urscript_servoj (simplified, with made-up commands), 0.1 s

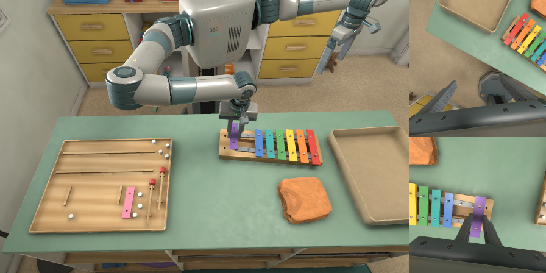R joints 106 36 -103 120 -80 81 109, 507 -138 891, -1 -1 -100, -46 -89 1, 29. L joints 110 65 -81 127 -67 106 -100, 431 333 1026, 1 0 -100, 24 -97 0, 128. Torso joints 588. Base. Camera 960 -454 1658, -53 22 -82, 40 92 -1
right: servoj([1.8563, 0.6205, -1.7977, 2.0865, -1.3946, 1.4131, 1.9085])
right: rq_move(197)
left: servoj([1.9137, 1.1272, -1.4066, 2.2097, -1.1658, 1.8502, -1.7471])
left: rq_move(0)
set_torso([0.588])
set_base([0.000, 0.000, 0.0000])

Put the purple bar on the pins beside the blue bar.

right: servoj([1.8214, 0.4865, -1.7844, 1.9888, -1.4074, 1.3944, 1.9561])
right: rq_move(213)
left: servoj([1.9139, 1.1277, -1.4061, 2.2097, -1.1648, 1.8497, -1.7472])
set_base([0.000, 0.000, -0.0001])
